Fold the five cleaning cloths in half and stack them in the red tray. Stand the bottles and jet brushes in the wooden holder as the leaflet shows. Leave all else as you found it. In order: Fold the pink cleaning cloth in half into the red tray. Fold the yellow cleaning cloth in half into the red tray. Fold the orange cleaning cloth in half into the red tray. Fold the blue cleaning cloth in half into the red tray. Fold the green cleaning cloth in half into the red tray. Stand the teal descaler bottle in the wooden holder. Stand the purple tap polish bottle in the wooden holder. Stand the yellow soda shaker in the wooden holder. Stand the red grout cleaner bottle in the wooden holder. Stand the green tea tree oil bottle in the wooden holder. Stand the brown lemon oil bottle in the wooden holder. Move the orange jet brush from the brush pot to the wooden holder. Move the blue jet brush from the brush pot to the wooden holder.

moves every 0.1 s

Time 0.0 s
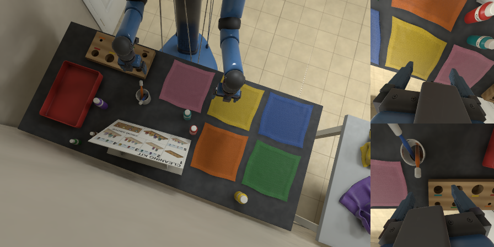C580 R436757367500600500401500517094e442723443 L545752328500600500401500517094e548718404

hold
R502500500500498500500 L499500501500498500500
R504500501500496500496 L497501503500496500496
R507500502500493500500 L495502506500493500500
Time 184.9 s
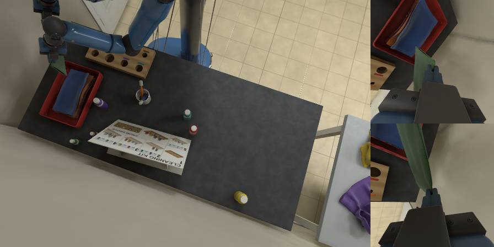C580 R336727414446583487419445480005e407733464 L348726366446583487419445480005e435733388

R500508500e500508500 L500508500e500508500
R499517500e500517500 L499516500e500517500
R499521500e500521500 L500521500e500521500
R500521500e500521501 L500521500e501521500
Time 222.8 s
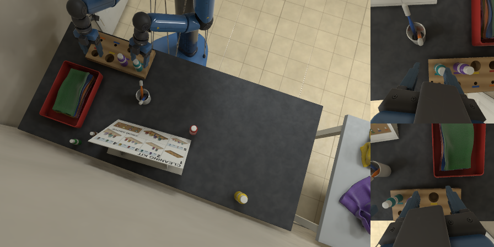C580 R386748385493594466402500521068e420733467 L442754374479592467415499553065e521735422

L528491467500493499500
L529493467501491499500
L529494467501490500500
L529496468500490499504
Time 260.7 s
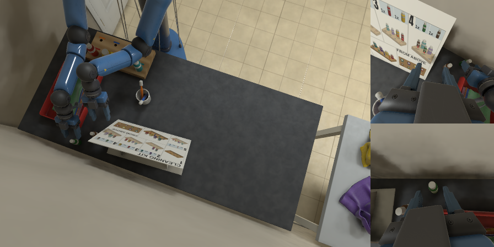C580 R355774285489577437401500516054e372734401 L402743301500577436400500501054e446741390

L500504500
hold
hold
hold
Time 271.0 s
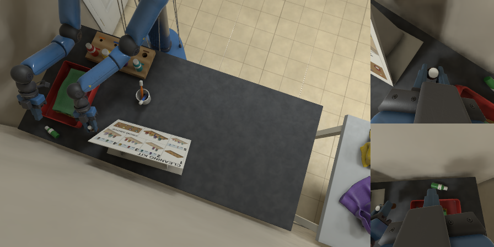C580 R326750304485577438402499522000e359739408 L379775293504577436400500494026e434732387

R498505499503492504500 L500493506500502500500
R497506499504489505505 L499491508500503501500
R496507499505487506500 L499489509500503500500
R496508498505486507510 L500487509500504500500
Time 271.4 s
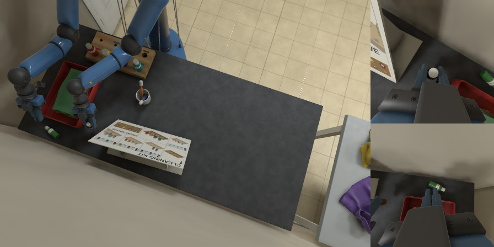C580 R324753303489580441401490504006e358737406 L378771297501577436400500499026e435735389

R496509498505486507500 L501486509500504500500
R496509499505486507515 L501487509500504500500
R496508499505486507500 L500487510500504500500
R496508499505486507505 L501486509500504500500
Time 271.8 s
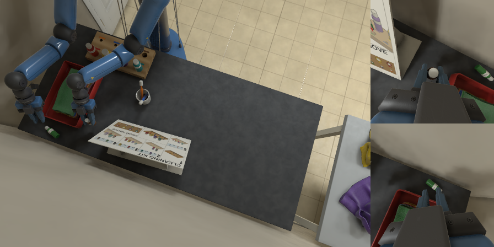C580 R322757302493584446404479481026e355734404 L379765301496576436400500505026e437739392

R496509499505486507500 L501486508500505500500
R496508498505486507505 L501486508500505500500
R495508498506486507500 L502487507500504500500
R495509499506486507505 L502489506500503500500
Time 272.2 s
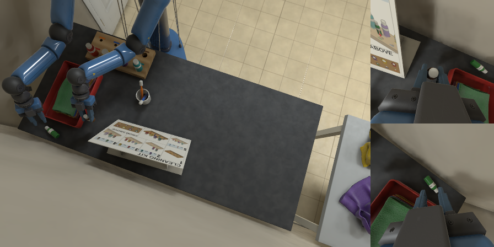C580 R320761301495588452413472458036e353730401 L379759304492576436401499512026e439741393

R495508499505486507500 L501491505500503500500
R495508499505486507505 L500494503
R495508498505486507500 L500497501
R496508498505486507504 L500498501
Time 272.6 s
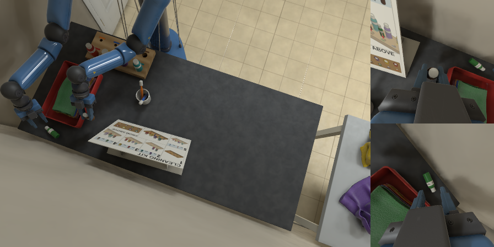C580 R318765301495591458428468438045e352725398 L380757305491577436401500514026e439741394

R496508499505487506500
R496506499504489505500
R497505500503492504500
R498503500502494504500
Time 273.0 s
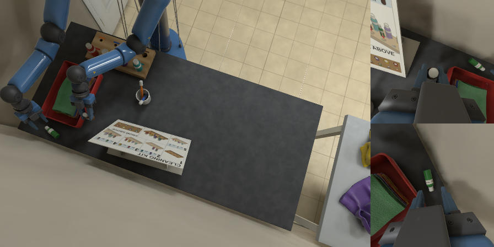C580 R316768300495593463441467426045e351720395 L380757305491577436401500514026e439741394

R499502500
R500500500500499500503
hold
hold
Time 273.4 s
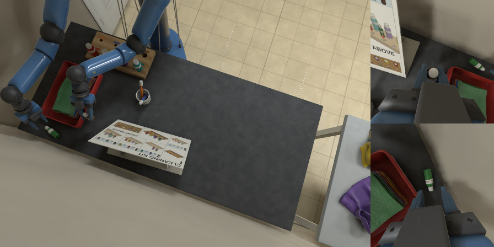C580 R316768300495593464443467425045e350720395 L380757305491577436401500514026e439741394

hold
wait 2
R499499501 L499499501
R496499503 L497500502500501500500 B500500502
R493500506500501500500 L494500503 B501501505
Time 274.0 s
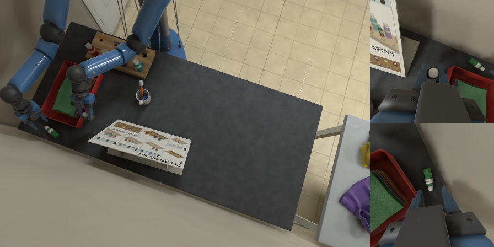C580 R316768301495593464443467425048e350720395 L379757306490577436401500514026e439741394

R491500508500502500500 L491499505500502500500 B502502508
R488500510500502500500 L488499506500502500500 B502502510
R486500513500502500500 L486500508500502500500 B503502511
R483499516500503500500 L484500510500503500500 B503502513
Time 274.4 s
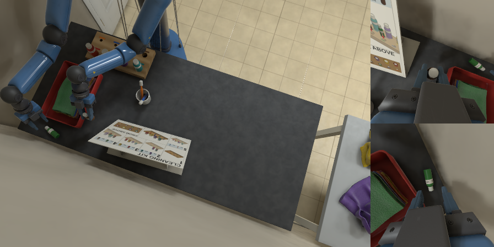C580 R316768300495593463443467425048e351723395 L380757305491577436401500514026e440740394

R479500518500504500500 L480499511500504500500 B504502516
R478500519500503501500 L478499512500504500500 B504503518
R476500521501503501500 L477500513500504500500 B504503519
R475499522501504500500 L476500513500504500500 B504504520
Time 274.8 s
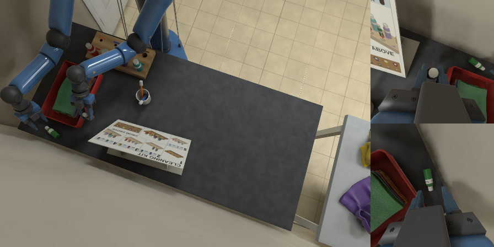C580 R316768300494593464443467424048e352728393 L379757305490577436401500515026e441739393

R474499524500505500500 L475499514500504500500 B505504521
R472499525500505500500 L473499516500504501500 B505504522
R472500525500504500500 L472500516500504501500 B505503522
R471500526500504500500 L472499515500505500500 B505504522
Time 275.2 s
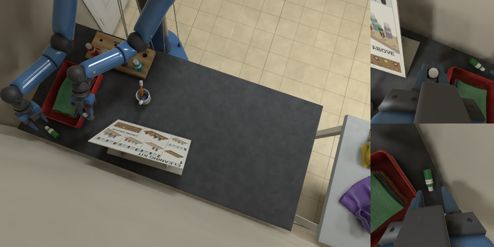C580 R316768300495593464443467425048e354733391 L379757305490576436401499514026e442737393

R471500526500505500500 L472499516500505500500 B505504523
R472500525500505500500 L473500516500505500500 B505504523
R473500525500504500500 L474500515500505500500 B504503522
R473499524500504500500 L473499515500504500500 B504504521
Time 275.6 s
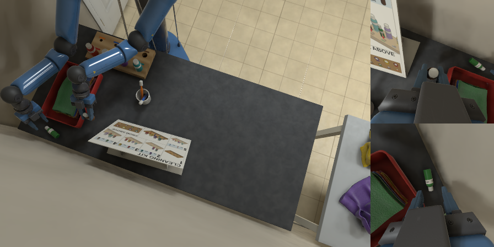C580 R316768300495593463443467425048e356737389 L380757305490577436401500515026e443734394

R474500523501504500500 L474499514500504500500 B504504521
R476499521500504500500 L477499513500504500500 B505503519
R478500519500504500500 L479499512501503501500 B504502518
R480500518500503500500 L480500511501503500500 B504503516
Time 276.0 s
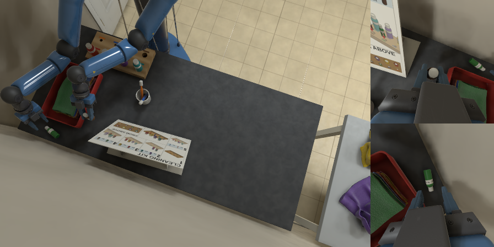C580 R316768300495593464443467425048e358740387 L380757305491577437401499514026e444731393

R482500516500502500500 L482500510500503500500 B503503514
R484499514500502500500 L486499508499503500500 B503502512
R488499511500502500500 L489499507 B502501511
R491500508500502500500 L490499506500501500500 B502501508
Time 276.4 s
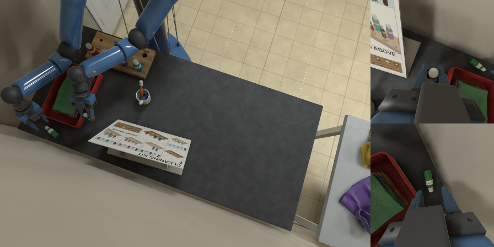C580 R317768300495593463443467424048e359741385 L380757305491577436401500514026e445730394

R493500506 L493500504500501500500 B501501505
R496500504 L497500502 B501501503
R499499502 L499499501
hold
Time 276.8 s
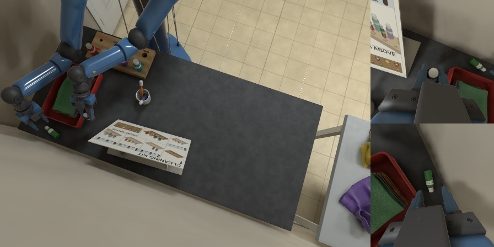C580 R317768300495593463443467424048e359741385 L380757305491577436401500514026e445729394

hold
hold
R500503499502500499497
R500507498505500498500
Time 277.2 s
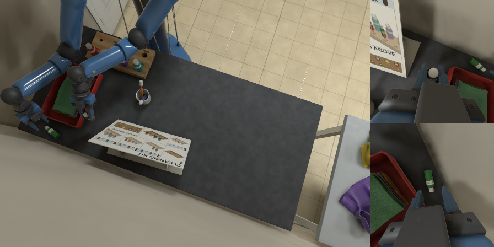C580 R317769299496594466443470424048e359741384 L380757305491577436401500514026e445729394

R499510496507500496500
R499513495509501495500
R499516495511501495500
R499518495511501494500
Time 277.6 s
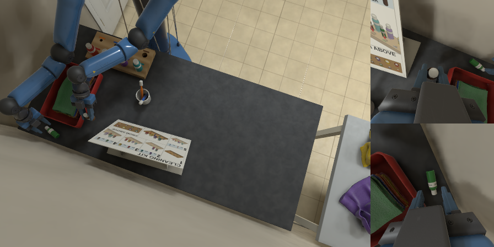C580 R316776297504598480441486421045e356733378 L380757305491577436401500514026e445729394

R499519495508501496495
R500520495505500498500
R501521496
R502520497
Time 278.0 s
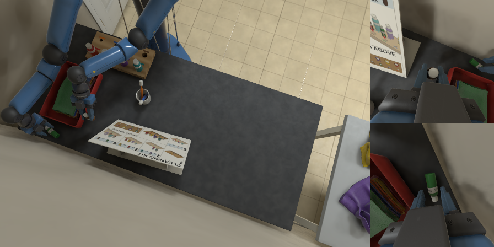C580 R316785295507599487440494420041e353724372 L380757305491577436401500514026e445729394

R502518498
R501515498
R501511498
R501507499
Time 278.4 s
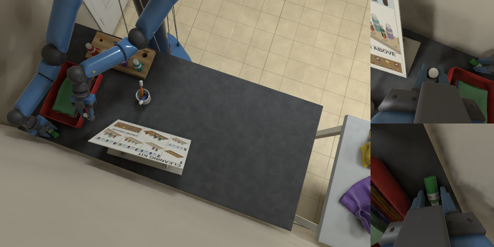C580 R317792294507599486440493420041e353722371 L380757305491577436401500514026e445729394

R501503500
hold
R500500500
hold
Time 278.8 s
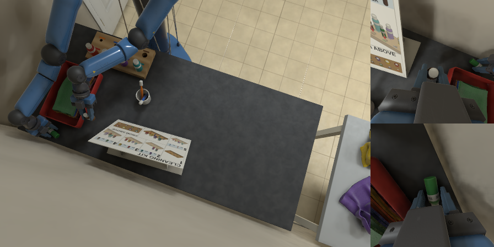C580 R317792294507599486440493420041e353722370 L380757305491577436401500514026e445729394

hold
R500499500500500500460
hold
hold
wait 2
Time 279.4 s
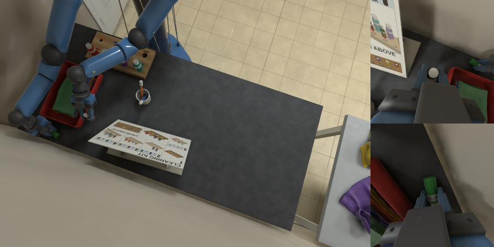C580 R317792294507599486440493420027e353722370 L380757305491577436401500514026e445729394

hold
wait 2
R500498501
R500496501
R501495502
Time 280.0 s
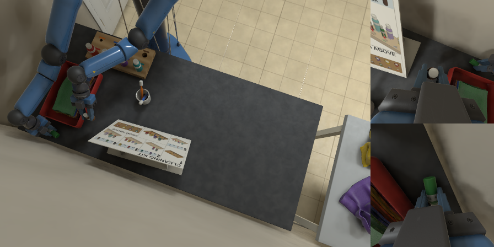C580 R317792294507599486440493420027e353722371 L380757305491577436401500514026e445729394

R502494503
R502494504
R502493504
R503493504
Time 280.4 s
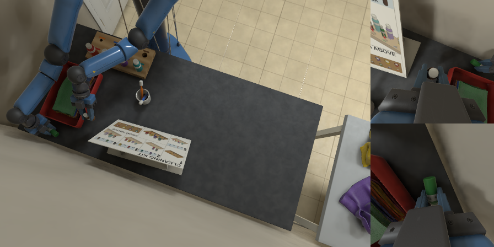C580 R317789296507599486440493420027e354726373 L380757305491577436401500514026e445729394

R503495505500501500500
R502496504
R501497502500500500500
R501498501
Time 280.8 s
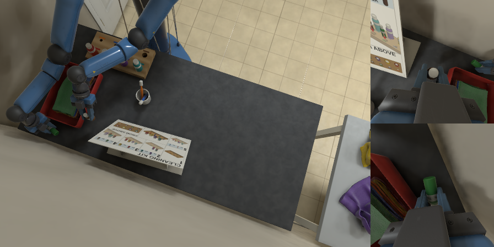C580 R318787297507599486439493421027e355729374 L380757305491577436401500514026e445729394

hold
hold
hold
R500496500
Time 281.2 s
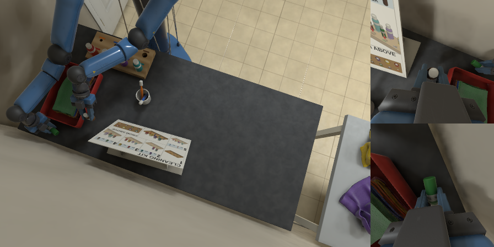C580 R319787297507599486440493421027e355729374 L380757305491577436401500514026e445729394

R500493500
R500491500499500500500
R501488501
R501486503499500500500
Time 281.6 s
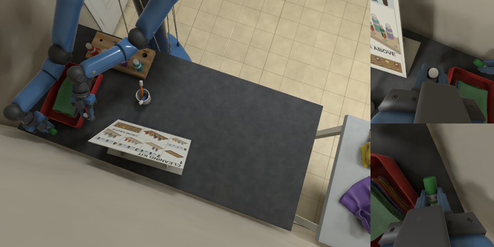C580 R319783297507599485440492421027e355729375 L380757305491577436401500514026e445729394

R502485503
R503485504499500500500
R504485505498499500500
R504485507
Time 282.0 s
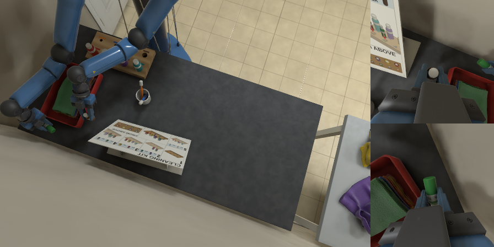C580 R320776299506598483440490421027e356732377 L380757305491577436401500514026e445729394

R505486508499500501500
R506488509498500501500
R506489510497500501500
R506490511497500501500
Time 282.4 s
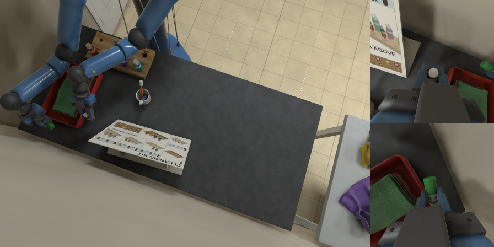C580 R323771303505598479440486421027e358737380 L380757305491577436401500514026e445729394

R507492512497500501500
R507493512497500502500
R507494512497500502500
R507495511
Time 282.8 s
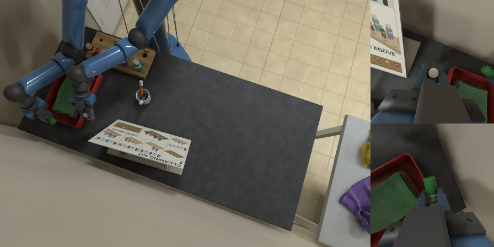C580 R326768309502597475441481422027e362743386 L380757305491577436401500514026e445729394

R507496510499500500500
R505497508498500500500
R503499506
hold
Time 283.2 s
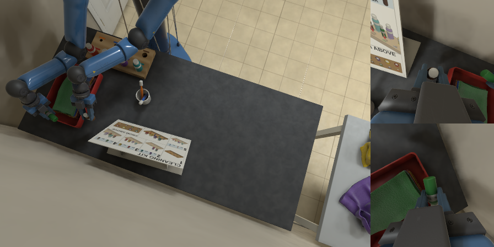C580 R328767312502596473441479422027e363746389 L380757305491577436401500514026e445729394

R501499501500500501500
hold
hold
hold
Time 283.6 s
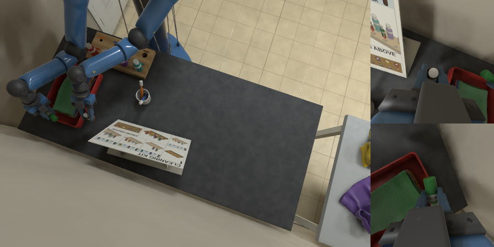C580 R328767312501596473441479422027e364746389 L380757305491577436401500514026e445729394

R500496500e499495500 L500495501e500496500
R500488500e499488500 L500488501e500488500
R500480500e499481499 L500481500e500481500
R500475500e499478499 L500475500e499478499
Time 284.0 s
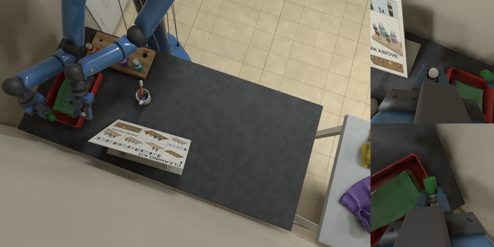C580 R328762311501596473441479422027e363741389 L380752305491577436401500514026e445724394

R500474501e499478499 L501474501e499478499
R501477501e499479499 L501476501e500479500
R500479500e500479500 L500479500e500480500
R500480500e500479500 L500480500e500479500
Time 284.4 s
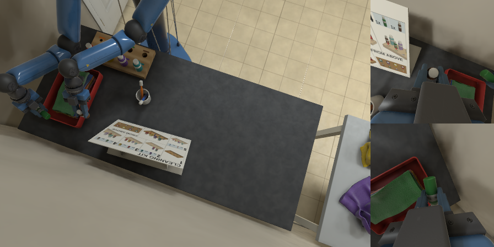C580 R328750311501596473441479422027e363732388 L380740305491577436401500514026e445715393

R500478500e500479500 L500479500e500479500
R501479500e500480500 L500480501e500480500
R501483500e500481501 L500483501e500481500
R500490501e501486502 L500490500e501485501
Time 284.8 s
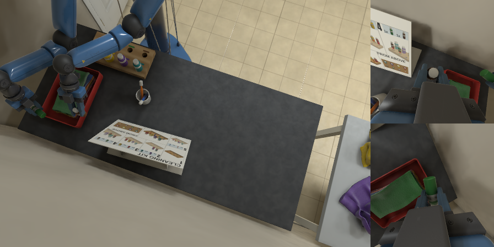C580 R328743311501596473441479422027e363723389 L380733305491577436401500514026e445706393

hold
hold
L500499500
hold
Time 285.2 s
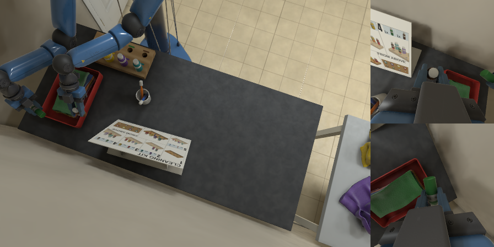C580 R328742312501596473441479422027e364721389 L380732305491577436401500514026e445704394

hold
B498501499
B490505495
B478511489
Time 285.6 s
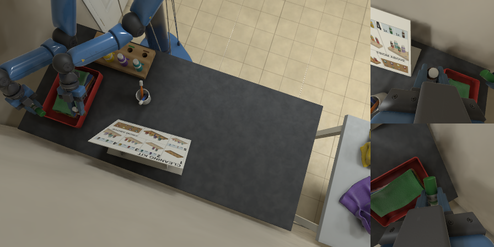C580 R327743315501596474440479423027e364721391 L380733307490577437401500515026e445704395

B466517483
B457522478
B451526474
B447528472
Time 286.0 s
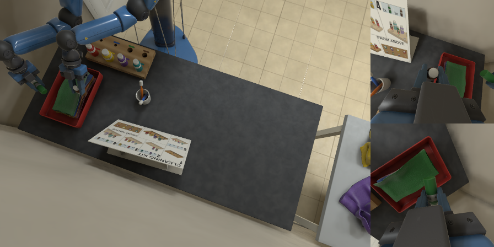C580 R327742345499596473435479427027e368721415 L379732334486577437402500522026e450704413

B446528472
B449527473
B454525475
B460521478
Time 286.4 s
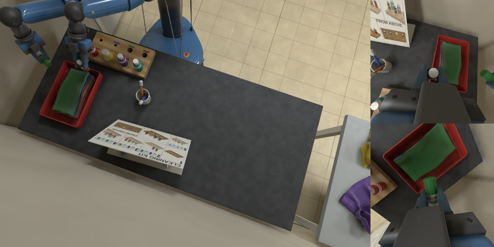C580 R330742378497596473429479433027e377721445 L381732363481576438405500530026e458704437

B468516483
B479511488
B491505495
hold
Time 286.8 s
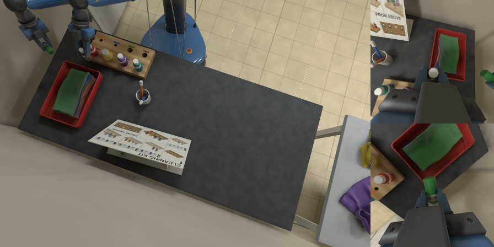C580 R332741390496596473427478435027e381721458 L382731373479576439405500533026e462704447

hold
hold
hold
hold
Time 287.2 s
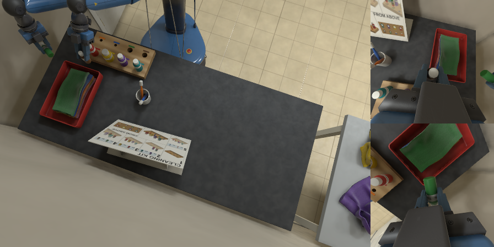C580 R330743387496596474427479435027e381721457 L381733371479577439405500532026e461704446

hold
hold
hold
hold
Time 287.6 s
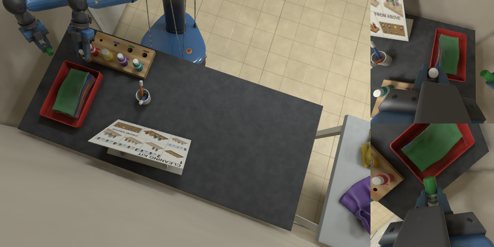C580 R331742388496596473427479435027e381721457 L381732372479577439405500533026e462704446

L505501500500501500500
L513500501500503500500
R503498502500498502500 L520500502500505500500
R506499503499496505500 L525501502500506500500
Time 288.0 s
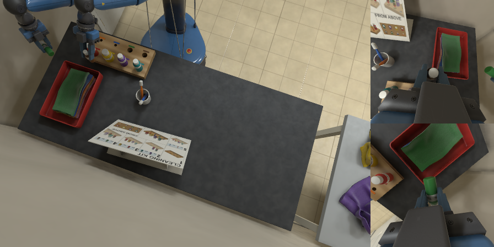C580 R331742389494596473429477433027e381721457 L387732372475577441407500538026e466709447

R509500503499495508500 L530503502500506500500
R511500504500494509500 L533505502500507500500
R513500505500492511500 L533506502500508500500
R514500505499490512500 L534506503500508500500
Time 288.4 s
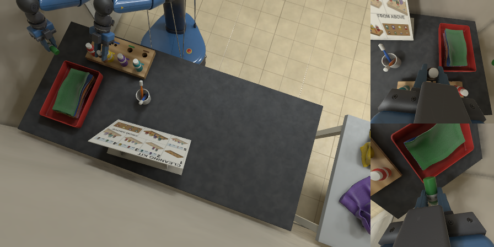C580 R337742390483594471441467426027e388726461 L402735373469577444412499548026e478720449

R515500506499490513500 L534506504500508500500
R516500506499490513500 L533507504500508499500
R516501505499490512500 L532508504500508499500
R516501505499491512500 L532509505500508500500
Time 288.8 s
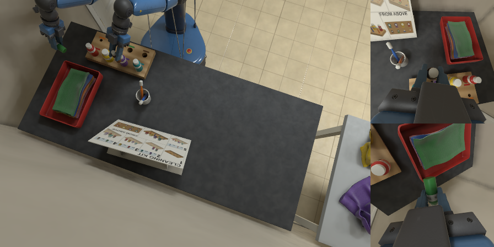C580 R344743392470589466461456419027e397732468 L417738374462577448419500559026e490728452

R516501506499491513500 L532510505500508500500
R517500506499490513500 L533510506500508500500
R517500506499490513500 L532511506500506500500
R518500506499491513500 L532512506500505500500
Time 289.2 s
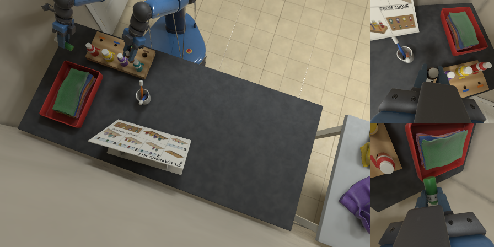C580 R351743395458581460483449415027e406737477 L431743377456577453426500568026e502734457

R518500505499491512500 L531512507500506500500
R519501505499490512500 L531513508500506500500
R519501506499490513500 L530515508500505500500
R519500506498490513500 L530515508500505500500
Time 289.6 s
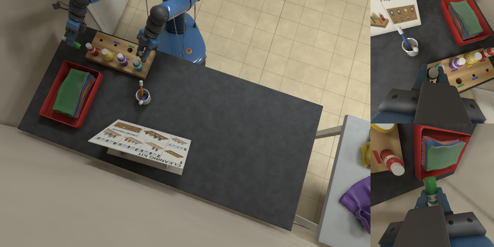C580 R360743397449571452506447415027e414740489 L445749380452576457433500574026e512738464

R519499506498490512500 L530515509500506500500
R519500506499490512500 L529516509500506499500
R520500505499490513500 L526515508500505499500
R520500505499490513500 L522514507500504500500
